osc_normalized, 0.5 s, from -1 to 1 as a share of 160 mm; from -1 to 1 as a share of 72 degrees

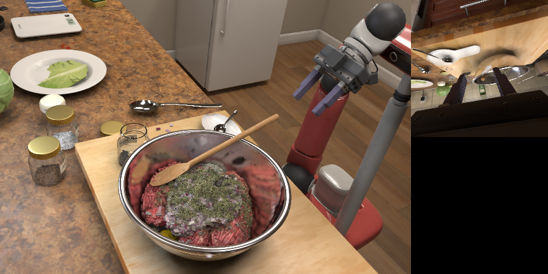R 304 177 1104, 69 1 -73, -1 100 0, 55. Camera 882 704 1555, -42 -67 -61, -88 47 10

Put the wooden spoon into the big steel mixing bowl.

[-0.050, 0.000, 0.002, 0.002, -0.004, -0.001, -0.08]
